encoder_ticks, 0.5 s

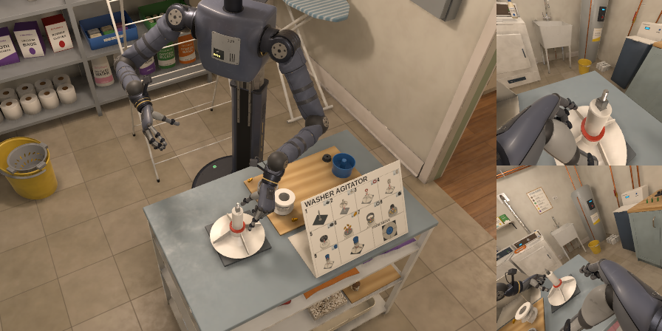R joints 32 43 -39 116 -113 41 -119, 504 -34 289, -12 88 -47, 99 13 0, 96, tips 15 -12 123, 21 106 124, 4 106 125, -13 107 122, -28 104 102. L joints 11 36 -8 97 30 -55 66, 601 326 122, 34 -52 -78, -77 -63 8, 63, tips 15 4 124, 15 -103 125, 6 -44 72, -10 -41 63, -22 -40 56. Torso joints 784. Base. Camera 1506 731 1455, -62 -28 -73, -43 90 2
2413,2535,1602,3372,758,2518,694,96,15,-12,123,21,106,124,4,106,125,-13,107,122,-28,104,102,2175,2454,1960,3155,2389,1420,2801,63,15,4,124,15,-103,125,6,-44,72,-10,-41,63,-22,-40,56,784,0,0,2048

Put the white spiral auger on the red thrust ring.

2413,2535,1602,3372,758,2518,694,96,15,-12,123,21,106,124,4,106,125,-13,107,122,-28,104,102,1851,2519,2191,3382,2396,1455,2870,69,15,11,123,15,-104,125,6,-43,74,-10,-41,66,-22,-40,58,784,0,0,2048
